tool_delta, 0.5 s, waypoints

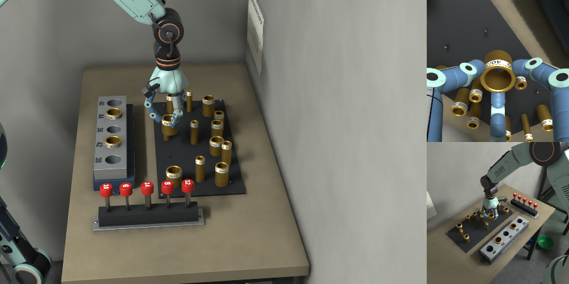R -101 933 1565, 0 100 0, -45 0 89, 35, tips 0 -25 147, 22 13 146, -22 13 147. Base. Camera 1028, 1 54 84, 100 -1 0

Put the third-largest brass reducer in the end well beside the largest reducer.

R527571449500500538486t500509497i490494496m511493495 B499500500
